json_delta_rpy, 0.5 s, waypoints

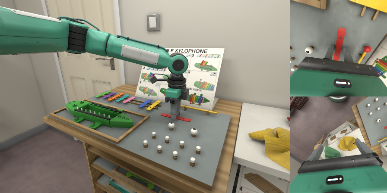R 577 -154 281, 0 0 -100, 10 100 0, 110. L 656 253 29, 0 0 -100, 94 34 0, 32. Base. Camera 197 -109 336, 60 72 -36, 76 -65 -4

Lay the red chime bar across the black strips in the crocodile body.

{"right": {"position": {"x": 0.0, "y": -0.1, "z": 0.0}}, "left": {"position": {"x": 0.3, "y": -0.5, "z": -1.0}, "grip": 0.00}}
